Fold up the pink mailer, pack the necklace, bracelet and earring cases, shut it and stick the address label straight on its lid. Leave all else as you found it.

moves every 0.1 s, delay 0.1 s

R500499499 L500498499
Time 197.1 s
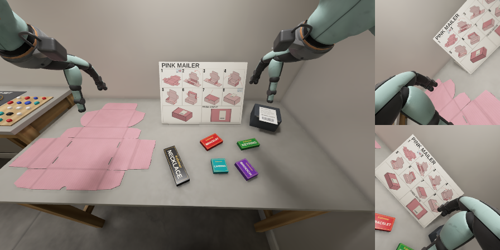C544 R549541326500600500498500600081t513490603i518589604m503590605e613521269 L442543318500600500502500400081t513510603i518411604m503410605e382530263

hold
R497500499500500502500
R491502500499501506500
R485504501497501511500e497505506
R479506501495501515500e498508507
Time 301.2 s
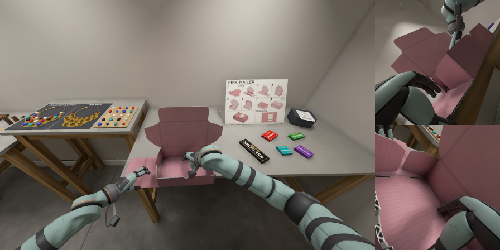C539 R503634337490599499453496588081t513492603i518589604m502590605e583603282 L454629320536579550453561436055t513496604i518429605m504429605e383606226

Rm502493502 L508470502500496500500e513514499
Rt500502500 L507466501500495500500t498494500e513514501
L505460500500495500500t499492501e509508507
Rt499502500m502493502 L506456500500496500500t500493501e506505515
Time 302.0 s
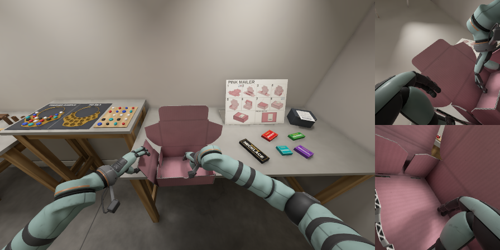C539 R503634336490599499452496588081t513493603i518589604m504589606e583603282 L461601321531579553460561432048t511490605i518429605m504429605e391613236

L530493509496481497500t502499500
L514498508491480493500t502500500
L500502507486482488500
Rm500493501 L493505507484484486500t502501500
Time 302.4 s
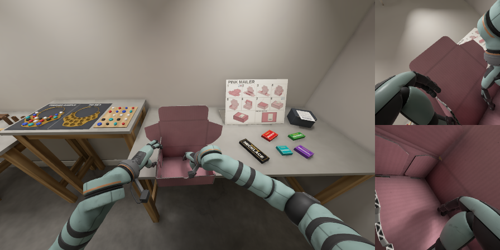C539 R503634336489599499453496588081t514493603i518589604m505590606e583603282 L472597325524582552485556419049t512490605i518429605m504429605e419625247

Rt498502500m499493501 L492507506483485486500t502501500
L491511507482488486500e519501508
L490515508479492486500t502502500e505497511
L490520508477498488500e492493513
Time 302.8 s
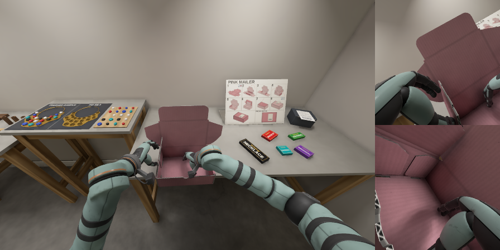C539 R503634336490599498452496588081t514493603i518589604m504590605e583603282 L469600327532587537510536407049t512491605i518429605m504429605e428627250

L492523508478502489500e487492512
L500519507483503491500t501502500
L511512505488502494500
L520505503494501497500
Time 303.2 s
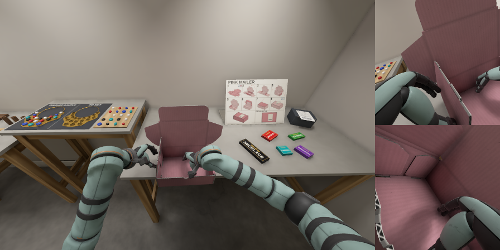C539 R503634336490599498452497588081t513492602i518589604m503590605e584603282 L468610329548587507513502401051t512493604i518429605m504429605e427624256

L523500502
Rm500494502 L516498501500500500500
hold
L502500500t503499500
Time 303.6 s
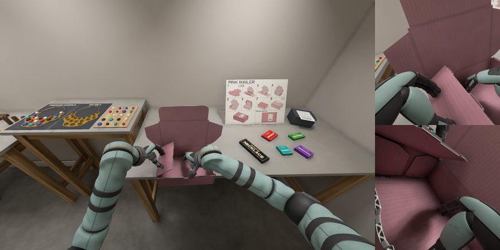C539 R503634336490599498452496588081t513492602i518589604m504590605e583603282 L474610330550587504512497401052t512494604i517429605m504429605e430623258

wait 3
Lt501499500m499500500
hold
hold
L500499501500509506500t500501500i500498500m500497500
L499498501500519511500
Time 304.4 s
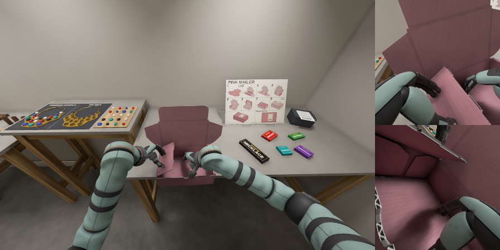C539 R503634336490599498452496588081t513493602i518589604m503590605e583603282 L475610330550586504512498401051t514493604i518429605m503429605e430623258

L499497502501522513500t499502500i500498500
L499497501501523513500t499501500m501500500
Rm500493502 L500497501500523513500i501499500
L500497501500523512500e493485518
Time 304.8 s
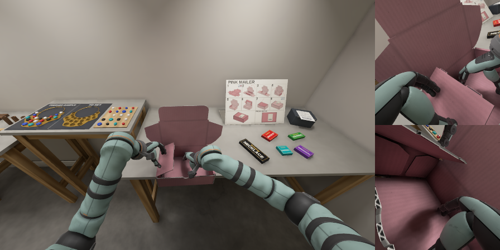C539 R503634336490599498452496588081t513493602i518589604m503590605e583603282 L473610330530595490477497403055t513494604i517426605m504426605e423615268

L498499501503524510500
L497500501506525506500
L496500501508525503500e499500500
L496501501508524502500e501501498
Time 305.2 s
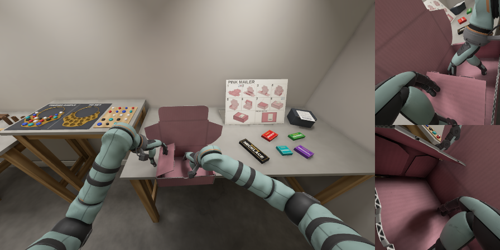C539 R503634336490599498452496588081t513493602i518589604m504590605e583603282 L472609330513599489443498418056t513494604i518426605m504427605e421613270

Rm499493502 L496502501508525502500i501501500e499500499
L496501502509525502500e499499500
L496502502509524500500e500502499
L496503501509522496500i501501500e502504496
